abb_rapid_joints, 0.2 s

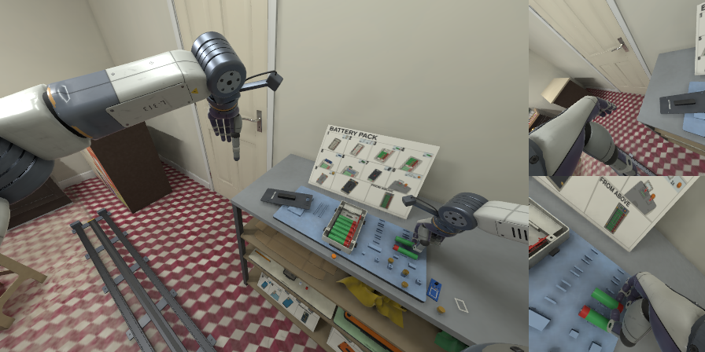R joints 39 105 -66 107 74 -52 66, 352 -580 24, -20 23 -95, 60 -74 -30, 5, tips 18 32 107, 18 61 108, 7 44 63, -10 42 57, -22 42 52. L joints 112 11 -83 82 -106 91 -110, 589 -40 341, 0 0 -100, -100 0 0, 96, tips 15 12 123, 21 -106 124, 4 -106 125, -13 -107 122, -28 -104 102. Torso joints 681. Base. Camera 136 -20 559, 79 -18 -58, -23 -97 0
T_ROB_R: MoveAbsJ [38.7,105.1,-65.7,107.5,74.1,-52.4,65.6], vmax, fine, tool0;
T_ROB_R: g_MoveTo 5.3;
T_ROB_R: Set_thumb [17.7,32.0,106.7];
T_ROB_R: Set_index [18.0,60.5,108.1];
T_ROB_R: Set_middle [6.8,44.2,63.0];
T_ROB_R: Set_ring [-10.2,41.6,57.0];
T_ROB_R: Set_little [-21.7,41.5,51.6];
T_ROB_L: MoveAbsJ [111.5,10.8,-83.4,81.7,-105.5,91.3,-110.2], vmax, fine, tool0;
T_ROB_L: g_MoveTo 96.0;
T_ROB_L: Set_thumb [15.0,12.0,123.1];
T_ROB_L: Set_index [21.1,-105.7,124.2];
T_ROB_L: Set_middle [4.0,-106.2,125.3];
T_ROB_L: Set_ring [-12.6,-106.9,121.5];
T_ROB_L: Set_little [-28.2,-104.4,102.2];
Set_torso [680.8];
Set_base [0.0,0.0,0.0];

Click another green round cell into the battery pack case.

T_ROB_R: MoveAbsJ [39.8,106.9,-63.2,108.4,76.9,-55.4,63.6], vmax, fine, tool0;
T_ROB_R: g_MoveTo 0.0;
T_ROB_R: Set_thumb [18.7,44.7,100.5];
T_ROB_R: Set_index [20.1,49.4,102.3];
T_ROB_R: Set_middle [6.8,44.3,62.6];
T_ROB_R: Set_ring [-10.6,41.9,56.7];
T_ROB_R: Set_little [-21.1,40.8,52.0];
